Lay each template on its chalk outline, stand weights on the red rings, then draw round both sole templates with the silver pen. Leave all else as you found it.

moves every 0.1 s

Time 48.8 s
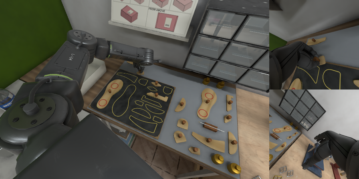C553 R619582241515594531540466585081t513490603i518589604m503590605r489590602l476588586e584572138 L509638392499600501523501403010t512473605i521451606m505451605r492465547l482465542e450563343 E540552

L511499456499554499500
L510500458499554499500
L509500459499554499500
L508499461499554499500
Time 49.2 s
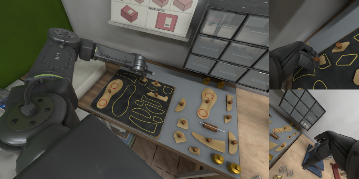C553 R619582241515594531540466585081t513490603i518589604m503590605r489590602l476588586e585572138 L513637378499600500463500407010t512473605i521451606m505451605r492465547l482465542e437560340 E540552

L509499462499554500500i498508497r500499500e481490494
L509499463499554500500e489487497
L509499463499554499500
L509499464499554499500e501490501
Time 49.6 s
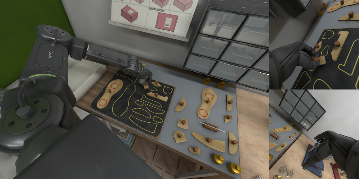C553 R619582241515594531540466585081t513490603i518589604m503590605r489590602l476588586e585572138 L516637365498600500415498447010t512474605i520452606m505451605r492464547l482465542e432557338 E540552

L509499464500554498500e504495502
L509499464500554498500
L509499464500554498500
L510499463499554499500
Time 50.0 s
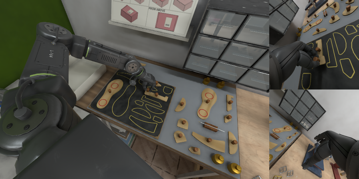C553 R619582241515594531540466585081t513490603i518589604m503590605r489590602l476588586e585572138 L518637353498600501400498506010t512474605i520452606m505451605r492464547l482465542e434557339 E540552

L510498462499554499500
L511499460499554499500
L511499459499554499500e532509508
L511499458499554499500e537508508
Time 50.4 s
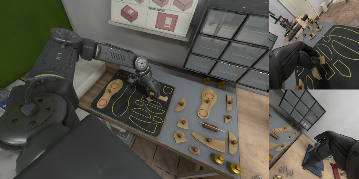C553 R619582241515594531540466585081t513490603i518589604m503590605r489590602l476588586e585572138 L522637340499600501422499563010t512474605i520452606m505451605r492464547l482465542e441561341 E540552

L510499457499554500500e544505508
L511500454499553500500e546506506
L511502451499552500500e553502505
L511507452499546500500t503489497m500503499
